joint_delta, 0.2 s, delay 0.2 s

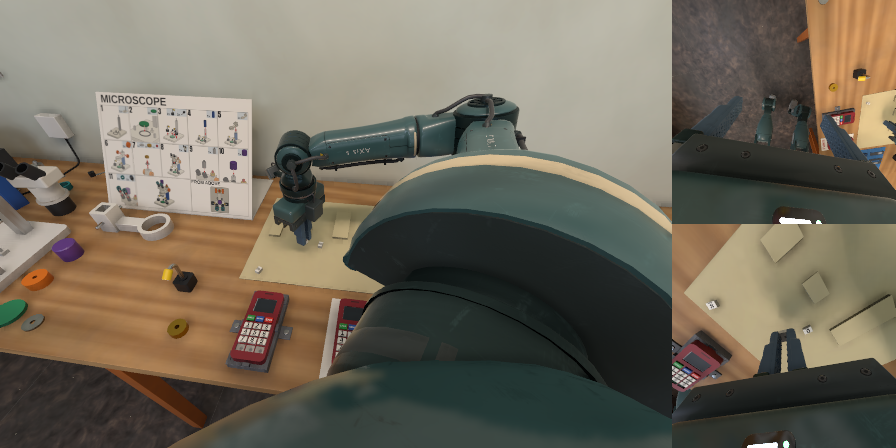R joints 58 81 -71 113 -99 80 30, 373 -396 839, 0 0 -100, 3 -100 0, 9. L joints 121 24 -98 83 -63 98 -122, 471 96 1120, 0 0 -100, 0 -100 0, 110. Torso joints 353. Base. Head -57 43. Camera 74 -70 1286, 40 -61 -68, -84 -55 0

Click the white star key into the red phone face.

R549397454634455558623498 B500500500 E500500
